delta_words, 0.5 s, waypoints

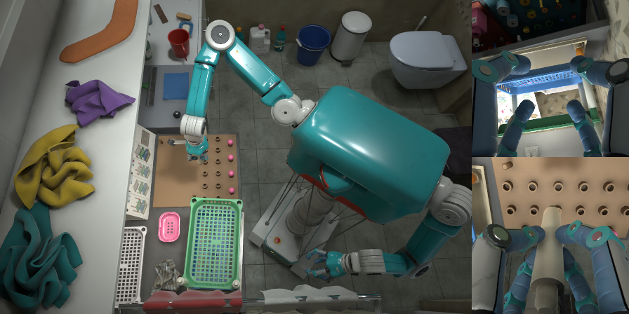R -126 1056 496, -1 100 -1, 68 1 74, 17, tips 0 -16 122, 15 0 122, 0 14 122, -15 0 122. L 287 1120 98, -65 76 1, 39 34 -85, 50, tips 0 32 123, 32 0 123, 0 -32 123, -32 0 123. Base. Camera 1316, 1 91 42, 100 -1 0

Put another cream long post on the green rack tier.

R right 3 up 76 near 93 tipaway 0 close 15t500509495i485500492m500485492r515500492 L right 0 open 1t500500500i500500500m500499500r501500500 B500500500
